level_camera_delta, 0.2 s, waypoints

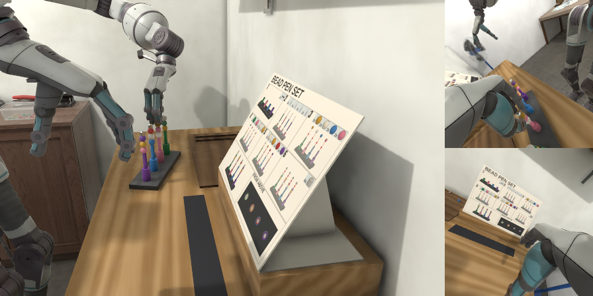R -226 193 499, 0 100 0, 100 0 -1, 119, tips 21 -14 152, 30 130 154, 6 130 155. L -215 306 1058, -1 100 2, 8 -2 100, 21, tips 21 -37 153, 34 -79 154, 9 -79 155. Base. Camera 482, 0 37 93, 100 1 0

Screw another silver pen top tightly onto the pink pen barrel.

R500500499500500500500t500500500i500500500 L499500498498484499501t500500500i500500500m500499500 B500500500
